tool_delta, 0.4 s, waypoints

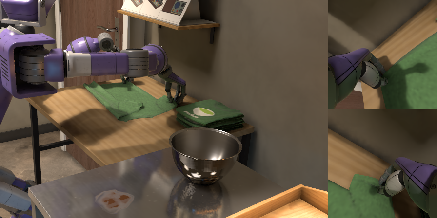R 74 612 1680, 0 100 0, 88 0 47, 6, tips 15 35 125, 21 55 126, 4 56 125, -13 53 122. L -146 612 1913, 0 100 0, -88 0 -47, 8, tips 15 -35 124, 21 -60 125, 4 -57 125, -12 -58 121. Base. Camera 628, 2 36 93, 100 -5 0

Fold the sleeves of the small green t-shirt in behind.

R500498502500500500494t499509499i500492499m500492500r500494499 L500502501500500500492t500493500i500508500m500508500r500506500 B500500500
